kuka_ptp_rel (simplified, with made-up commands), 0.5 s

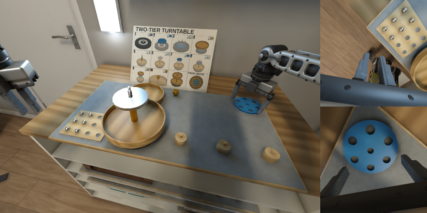R joints 87 44 -95 51 -87 83 -116, 565 -400 40, 0 0 -100, -84 -54 0, 110. L joints 116 67 -107 103 -78 95 -127, 419 340 170, 0 0 -100, 31 -95 0, 20. Torso joints 391. Base. Camera 124 -4 422, 75 -4 -66, -5 -100 0

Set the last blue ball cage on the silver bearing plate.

R: PTP_REL {A1 -1.81, A2 -1.22, A3 -0.03, A4 -2.88, A5 0.04, A6 -1.61, A7 0.93}
